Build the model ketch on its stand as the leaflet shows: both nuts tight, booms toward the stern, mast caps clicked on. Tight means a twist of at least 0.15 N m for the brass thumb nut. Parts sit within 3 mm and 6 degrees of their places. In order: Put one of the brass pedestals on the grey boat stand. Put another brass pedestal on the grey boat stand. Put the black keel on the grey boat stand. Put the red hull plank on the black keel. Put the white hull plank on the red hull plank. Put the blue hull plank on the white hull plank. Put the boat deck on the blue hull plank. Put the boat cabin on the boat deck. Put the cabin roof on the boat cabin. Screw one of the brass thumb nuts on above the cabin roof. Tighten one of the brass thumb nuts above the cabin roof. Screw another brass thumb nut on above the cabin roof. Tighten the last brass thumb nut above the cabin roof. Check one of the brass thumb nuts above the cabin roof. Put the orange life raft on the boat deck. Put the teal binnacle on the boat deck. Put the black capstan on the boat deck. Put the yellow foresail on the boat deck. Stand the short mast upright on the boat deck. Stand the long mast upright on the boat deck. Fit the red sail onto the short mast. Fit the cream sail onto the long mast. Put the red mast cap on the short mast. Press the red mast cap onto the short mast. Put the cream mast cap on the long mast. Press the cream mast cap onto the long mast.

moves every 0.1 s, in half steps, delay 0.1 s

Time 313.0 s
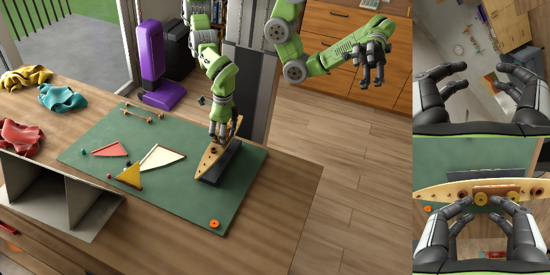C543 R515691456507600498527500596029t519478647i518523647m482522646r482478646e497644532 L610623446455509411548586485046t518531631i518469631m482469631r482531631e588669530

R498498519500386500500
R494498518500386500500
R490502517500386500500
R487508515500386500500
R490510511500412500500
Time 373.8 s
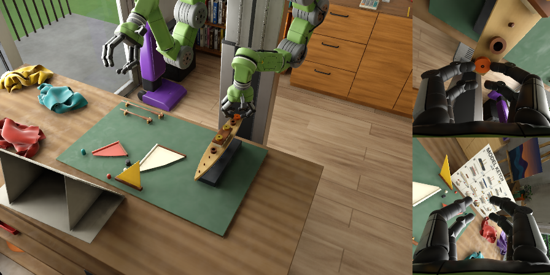C543 R427641483463558427433429478030t519477646i518523646m482523647r482478647e471673558 L530703498496599511400497495022t519521631i518483631m482487630r482513630e584662545

Li501504499
Li501504499
Lt500498499i501503499m500499500
Lt500499500i500501500m500499500
Lt500501500i500499500r500501500
Lt500501500m500499500r500502500
Lt500502500i500498500m500498500r500503500
Lt500503500i500497500m500497500r500503500
Lt500506499i500493500m500492500r500508500
Lt500506500i500490500m500489501r500510501
Lt500502500i500490500r500509501
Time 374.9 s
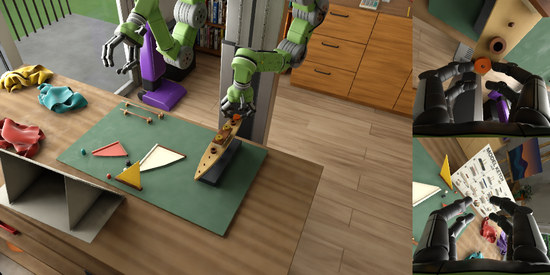C543 R427641483463558427433429478030t519477646i518523646m482523647r482478647e471673558 L530703498496599511400497495033t519526631i518478630m482482629r482518629e584662545

Lt500499500
Li500500501m500497501r500503501
hold
Li500503500
hold
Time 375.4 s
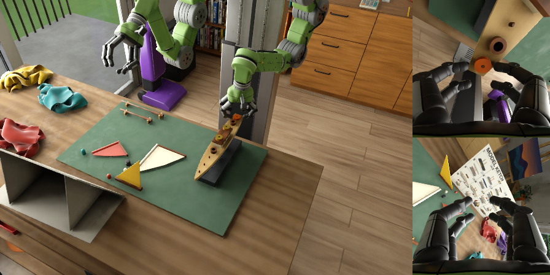C543 R427641483463558427433429478030t519477646i518523646m482523647r482478647e471673558 L530703498496599511400497495038t519527631i518473631m482474631r482526631e584662545

hold
R489516498505498505500t500501499i500498499m500497499r500503499 L502480501i500501500
R478534493513494509500t500505499i500492498m500492498r500508498 L502462500
R462556489522486513500t500501500i500498500m500498500r500502500 L501464496500496500500
R451574485531480519500t500505499i500493498m500493498r500507498 L501474485499486502500
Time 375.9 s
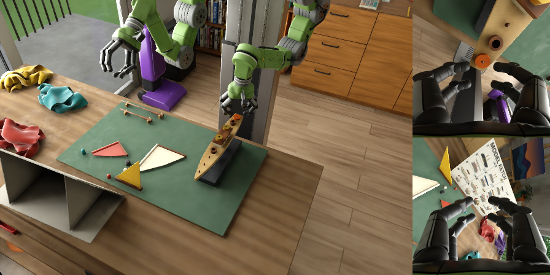C543 R420651481464564432441428464023t519480646i518519645m482518646r482482646e471673559 L530697497496599511400497492037t519527631i518474631m482474631r482526631e583658544

R444584483541474523500t500499501i500503501m500504501r500496501 L503484460495466505500
R442588481547470524500m500504501 L507490436492448510500
R442586481549466523500 L513490419491434513500
R442588481551462523500i500502501 L521486408489428513500
R442586481552458520500 L531484406489426513500
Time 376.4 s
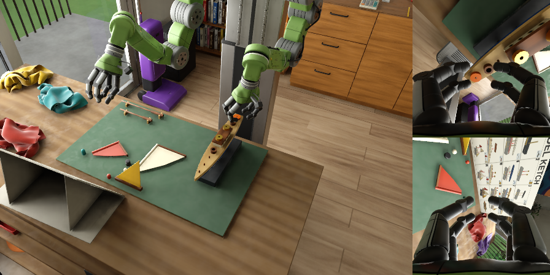C543 R406673476466581451469442425026t519479647i518521646m482521646r482479646e465670554 L532694479484599500416486448037t519527631i518474631m482474631r482526631e579660541

R442586481551456516500 L538480404489426515500
R440586482548456513500 L549476404487426515500
R442586481547456509500 L557474406487428515500
R444584481543458506500 L563472413487430515500
R446582482538460505500 L567470420487434515500
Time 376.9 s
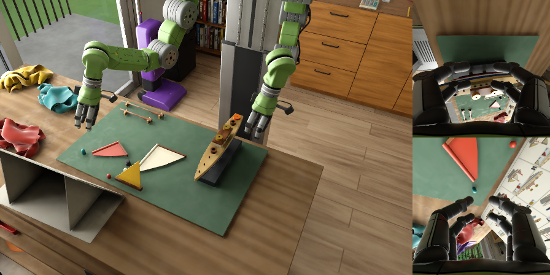C543 R390698471473594479511481402026t519479647i518521647m482521647r482479646e454661542 L545688453478595477470471409037t519527631i518474631m482474631r482526631e575662535

R453570485530468503500 L562472435489444513500
R462554489521476501500 L554476450490456511500
R473536492513484501500 L541482465492470508500
R483522496506492501500 L528486479495480505500
R492510500 L515492492496490501500
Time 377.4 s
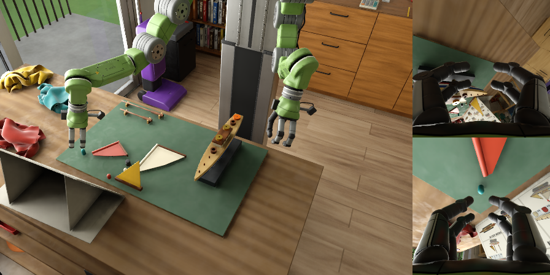C543 R380713469476597492531500405026t519479647i518521647m482521647r482479646e446650533 L558682439480591463508464407037t519527631i518474631m482474631r482526631e576662531

hold
hold
L500500502500500500500
hold
hold
R500524498500498500500
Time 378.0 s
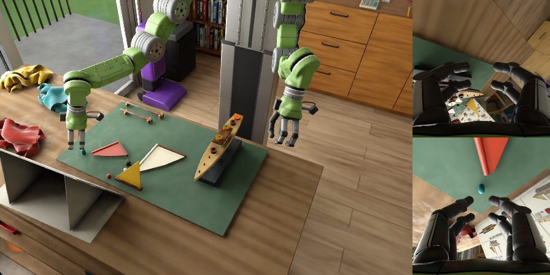C543 R380713469475597492531500405026t519479647i518521647m482521647r482479646e446649533 L558682439480590462509463408037t519527631i518474631m482474631r482526631e576662531

R500546498
R500548500
R500534500
R502516501
R503504503
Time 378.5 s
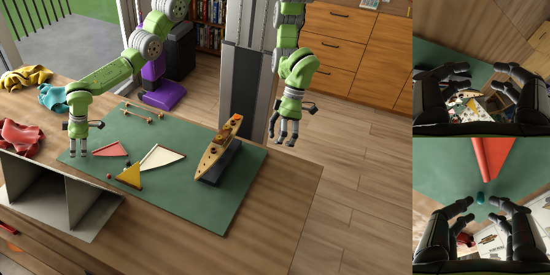C543 R379723468476597492531500405026t519479647i518521647m482521647r482479646e444647531 L558682439481590462509463408037t519527631i518474631m482474631r482526631e576662531

hold
hold
Rt500503500i500497500m500497500r500502500
Rt500505500i500495500m500495500r500504500
Rt500505500i500495500r500504500
Rt500505500i500495500m500495500r500505500
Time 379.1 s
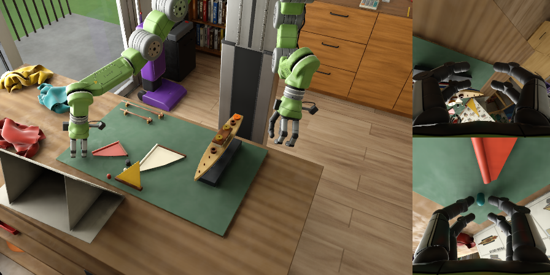C543 R379723468476597492531500405019t519483647i518518647m482518647r482481646e444647531 L558682439481590462509463408037t519527631i518474631m482474631r482526631e576662531

Rt500505500i500495500m500495500r500504500
Rt500505500i500495500m500495500r500505500
Rt499500500i500499500m500495500r500505500
Rr500505500
Rt500506498i500492497m500495498r500505498
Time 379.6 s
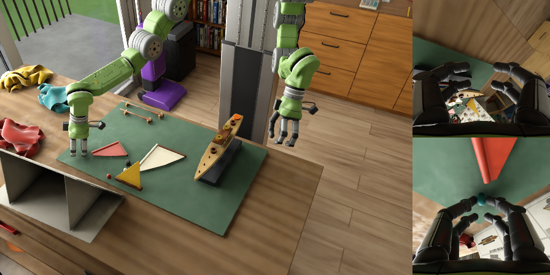C543 R379723468476597491531500405013t518486647i518515647m482511647r482488646e444647531 L558682439481590462509463408037t519527631i518474631m482474631r482526631e576662531

Rt500512496i500485494m500489495r500510495
Rt500515494i500480491m500485492r500514493
Ri500480491
Ri500479491m500489494r500511495
Rm500489495
hold
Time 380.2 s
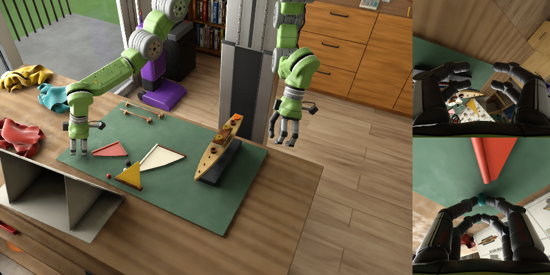C543 R379723468476597492531500405009t518489647i518514647m482505644r482494644e444647531 L558682439481590462509463408037t519527631i518474631m482474631r482526631e576662531

R502496501
R502480501
R507462502502498500500
R530452505506484501500
R562450508510468500500
R589452511516454496500
